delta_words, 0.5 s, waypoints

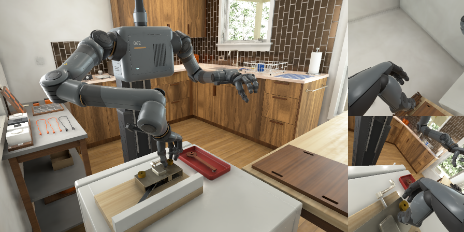R -34 399 661, 2 100 -2, 48 1 88, 36, tips 17 21 124, 26 74 125, 6 73 125, -13 40 67. L 311 227 874, 16 65 -74, -13 76 64, 48, tips 17 -15 124, 26 -79 125, 6 -79 125, -13 -40 66. Camera 482, -1 33 94, 100 4 0

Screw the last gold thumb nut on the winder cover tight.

R right 1 down 5 away 1 tipnear 1 ccw 62 tipleft 1t500500500i500500500m500500500r500500500 L right 1 tipaway 0t500500500i500500500m500500500r500500500
